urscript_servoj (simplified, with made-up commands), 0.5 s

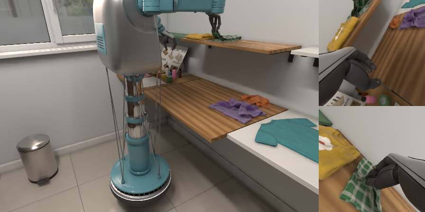R joints 90 20 -84 86 45 -70 64, 604 -42 1235, 22 3 -98, 97 14 22, 0, tips 14 41 125, 21 50 126, 4 49 125. L joints 41 63 -51 128 51 -62 30, 404 219 1094, 0 0 -100, -87 50 0, 29, tips 15 -25 124, 21 -68 126, 4 -69 125. Torso joints 483. Base. Camera -441 -1121 1328, 44 80 -41, 87 -49 -2
right: servoj([1.5669, 0.3557, -1.4617, 1.5073, 0.7768, -1.2182, 1.1107])
right: rq_move(255)
right: set_thumb([0.014, 0.041, 0.125])
right: set_index([0.021, 0.050, 0.126])
right: set_middle([0.004, 0.049, 0.125])
left: servoj([0.7072, 1.1027, -0.8970, 2.2271, 0.8859, -1.0879, 0.5190])
left: rq_move(178)
left: set_thumb([0.015, -0.025, 0.124])
left: set_index([0.021, -0.068, 0.126])
left: set_middle([0.004, -0.069, 0.125])
set_torso([0.483])
set_base([0.000, 0.000, 0.0000])

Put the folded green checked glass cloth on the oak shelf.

right: servoj([1.5123, 0.3910, -1.4894, 1.5995, 0.6758, -1.2106, 1.1998])
right: set_thumb([0.021, 0.080, 0.103])
right: set_index([0.018, 0.024, 0.112])
right: set_middle([0.005, 0.038, 0.118])
left: servoj([0.7067, 1.1023, -0.8974, 2.2267, 0.8849, -1.0876, 0.5191])
left: set_middle([0.004, -0.069, 0.126])
